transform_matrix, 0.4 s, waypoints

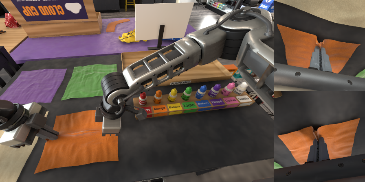R 308 64 28, 0 26 -97, -100 0 0, 3. L 310 249 30, 0 -26 -97, 100 -1 0, 3. Base. Head -8 48. Camera 118 -11 427, 66 -9 -74, -14 -99 0
right matrix: -0.004 -1.000 0.001 0.308 -0.966 0.004 0.259 0.064 -0.259 0.000 -0.966 0.028; gripper: 0.003
left matrix: 0.010 1.000 0.001 0.310 0.966 -0.009 -0.259 0.249 -0.259 0.004 -0.966 0.030; gripper: 0.003
base: 0.000 0.000 0.000
head: -0.138 0.837

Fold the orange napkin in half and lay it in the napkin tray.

right matrix: -0.003 -1.000 0.002 0.308 -0.966 0.004 0.258 0.063 -0.258 -0.001 -0.966 0.062; gripper: 0.006
left matrix: 0.011 1.000 0.000 0.310 0.966 -0.010 -0.259 0.249 -0.259 0.003 -0.966 0.063; gripper: 0.006
head: -0.141 0.835
